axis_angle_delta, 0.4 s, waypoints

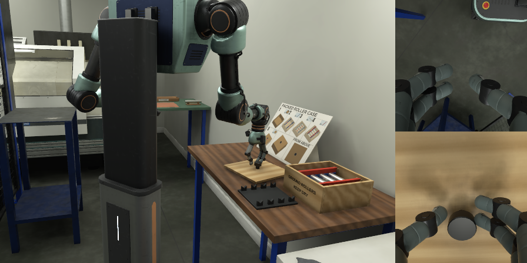R 505 -196 50, 0 0 -100, 90 -45 0, 30, tips 0 -24 145, 12 23 146, -12 22 147. L 303 300 137, 0 0 -100, -100 0 0, 18, tips 0 18 145, 12 -17 147, -12 -17 147. Base. Camera -787 -681 525, 82 52 -24, 54 -84 3

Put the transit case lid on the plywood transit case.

right position: 0.0 0.1 0.0; rotation: 0.23 -0.21 0.95 0.5; gripper: 2.0; thumb: 0.0 0.7 0.0; index: 0.0 -0.8 0.1; middle: 0.0 -0.1 0.0
left position: -0.1 -0.1 0.0; rotation: -0.16 0.31 -0.94 0.5; gripper: 1.8; thumb: 0.0 0.0 0.0; index: 0.0 0.0 0.0; middle: 0.0 0.0 0.0
base: 0.0 0.0 0.0
